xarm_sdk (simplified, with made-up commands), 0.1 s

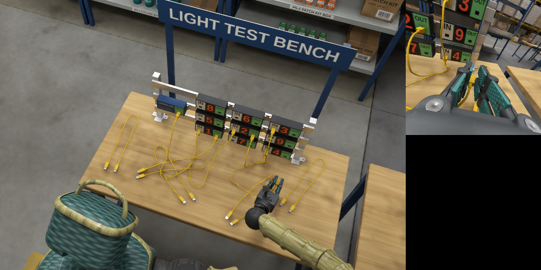R 622 -542 1002, 86 -40 -30, -42 -91 0, 15. Base. Camera -191 -264 2591, 54 4 -84, 11 -99 3
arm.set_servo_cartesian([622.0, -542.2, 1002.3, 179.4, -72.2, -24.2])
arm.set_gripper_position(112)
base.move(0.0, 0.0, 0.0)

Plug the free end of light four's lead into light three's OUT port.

arm.set_servo_cartesian([652.2, -553.9, 1050.8, 179.5, -72.2, -19.8])
arm.set_gripper_position(45)
